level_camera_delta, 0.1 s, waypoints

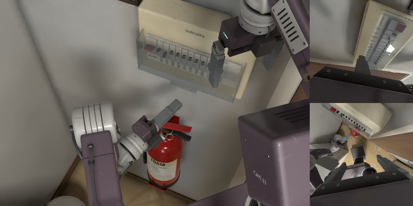R 171 625 460, 0 100 0, 93 0 36, 110. L 57 927 563, 71 -14 69, -10 -99 -9, 0. Camera 2241, 0 85 52, 100 0 0

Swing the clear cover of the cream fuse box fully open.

R500500500 L510510530500501501501
